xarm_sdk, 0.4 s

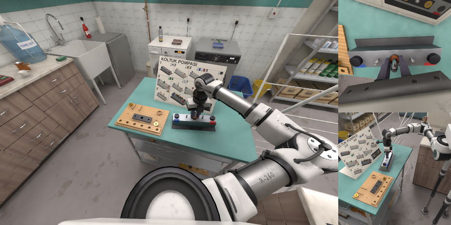R 665 -138 955, 0 0 -100, 14 -99 0, 24. Camera 248 2 1455, 66 1 -75, 2 -100 0
arm.set_servo_cartesian([664.5, -137.5, 955.4, -179.8, 0.2, 7.9])
arm.set_gripper_position(183)

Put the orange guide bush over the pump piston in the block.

arm.set_servo_cartesian([664.5, -137.6, 949.6, -179.8, 0.1, 7.8])
arm.set_gripper_position(0)
